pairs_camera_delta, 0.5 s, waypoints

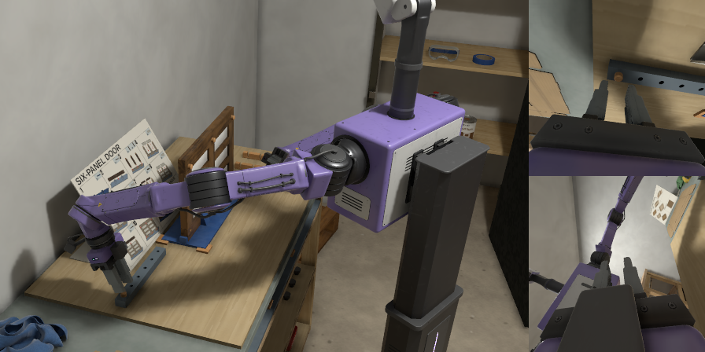R 17 -31 1863, -23 12 -97, -43 88 21, 24. L -358 271 1528, 30 88 38, 29 -46 84, 30. Base. Camera 1924, 3 -87 -49

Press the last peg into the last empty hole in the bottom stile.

R: position x=+0 y=+0 z=+1 | L: position x=-1 y=+20 z=+12 rotation rx=-0.2 ry=+0.0 rz=+0.0 | base forward=+0 left=+0 turn_left=+0.0
